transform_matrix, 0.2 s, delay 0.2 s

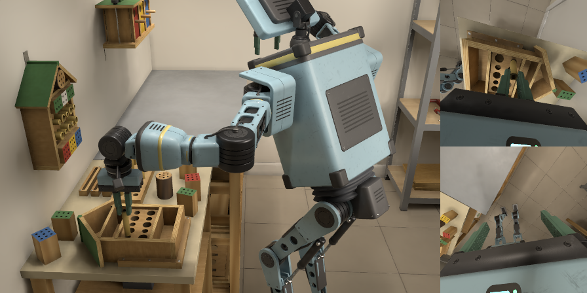R 399 -166 1175, 0 0 -100, 0 -100 0, 110. L 119 731 942, 0 0 -100, 73 69 0, 15. Base. Camera -837 1251 1665, 66 -61 -45, -68 -73 -1
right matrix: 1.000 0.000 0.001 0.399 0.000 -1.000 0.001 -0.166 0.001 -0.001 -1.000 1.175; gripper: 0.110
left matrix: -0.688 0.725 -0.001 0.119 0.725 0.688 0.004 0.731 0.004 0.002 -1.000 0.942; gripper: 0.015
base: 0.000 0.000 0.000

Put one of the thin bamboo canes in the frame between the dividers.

right matrix: 1.000 0.000 0.001 0.399 0.000 -1.000 0.001 -0.166 0.001 -0.001 -1.000 1.174
left matrix: -0.682 0.731 0.000 0.119 0.731 0.682 0.010 0.732 0.008 0.007 -1.000 0.926; gripper: 0.000
